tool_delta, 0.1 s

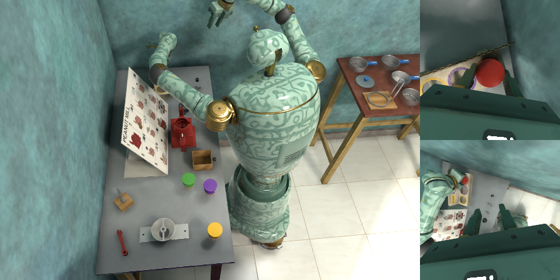R 30 924 1340, -36 93 9, 78 25 57, 40. L -260 1189 1336, -32 94 13, 35 -1 94, 56. Base. Camera 1259, 1 81 59, 100 -1 0

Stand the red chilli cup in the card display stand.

R500500500 L501500500500500500507 B500500500
